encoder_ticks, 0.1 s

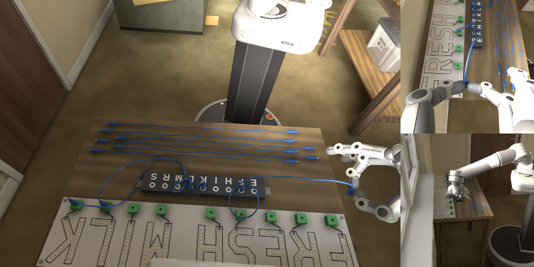R joints -72 62 -53 74 -8 85 167, 584 315 149, 12 -51 -85, -96 -27 2, 3, tips 0 -16 159, 30 94 177, 0 10 161, -30 94 176. Torso joints 767. Base. Camera 892 53 645, -54 -19 -82, -35 94 2
1227,2758,1442,2892,1957,3020,3944,3,0,-16,159,30,94,177,0,10,161,-30,94,176,767,0,0,2048

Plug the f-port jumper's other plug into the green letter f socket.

1222,2884,1415,2771,1877,3103,3982,0,0,8,141,30,94,177,0,-26,130,-30,95,176,767,0,0,2048
